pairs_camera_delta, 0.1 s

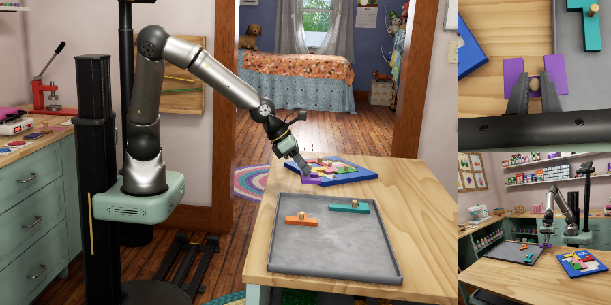R 231 51 1419, 60 78 17, -8 27 -96, 13. Base. Camera 524, 3 -96 -28

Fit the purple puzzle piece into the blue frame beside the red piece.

position x=+21 y=-13 z=+48 rotation rx=+0.1 ry=-5.3 rz=-1.5 grip=-13 | base forward=+0 left=+0 turn_left=+0.0
